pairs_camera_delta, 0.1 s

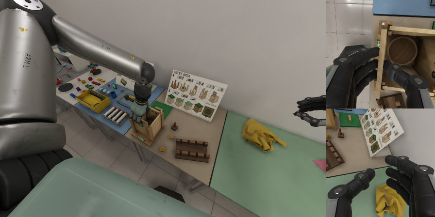R 528 8 418, -41 -14 90, 65 -73 18, 17, tips 0 -18 145, 23 16 146, 0 16 146, -23 16 146. L -139 58 636, -24 63 74, 50 -57 65, 2, tips 0 11 145, 23 -9 146, 0 -9 146, -23 -9 147. Base. Head 20 48. Camera 729, 0 -66 -75

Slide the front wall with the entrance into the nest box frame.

R: position x=+0 y=+0 z=+0 grip=+1 thumb thumb_x=+0 thumb_y=+0 thumb_z=+0 index index_x=+0 index_y=+0 index_z=+0 middle middle_x=+0 middle_y=+0 middle_z=+0 ring ring_x=+0 ring_y=+0 ring_z=+0 | L: position x=+1 y=+18 z=+19 rotation rx=+0.0 ry=+0.3 rz=-0.2 grip=-2 thumb thumb_x=+0 thumb_y=-23 thumb_z=-13 index index_x=+0 index_y=+12 index_z=-6 middle middle_x=+0 middle_y=+12 middle_z=-5 ring ring_x=+0 ring_y=+13 ring_z=-6 | base forward=+0 left=+0 turn_left=+0.0
